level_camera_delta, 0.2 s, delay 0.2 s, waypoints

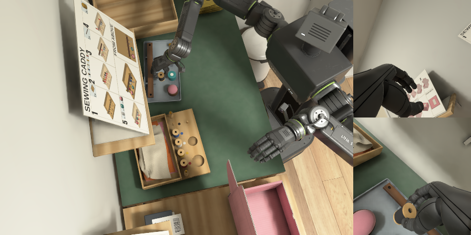R -130 1372 733, 0 100 0, -99 0 -14, 19, tips 12 23 104, 21 55 106, 6 54 105, -8 35 48, -18 35 43. L 179 968 261, -71 54 -45, 46 84 29, 26, tips 13 -20 104, 18 -59 105, 4 -59 105, -11 -60 102, -23 -61 92. Base. Camera 1458, -4 93 36, 100 4 0

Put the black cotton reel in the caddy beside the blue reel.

R524466439500484500485t503521493i497487496m499491496r500500500l500499501 L500500500500500500501t500500499i500500500m500499500r500501499l500500500 B500500500
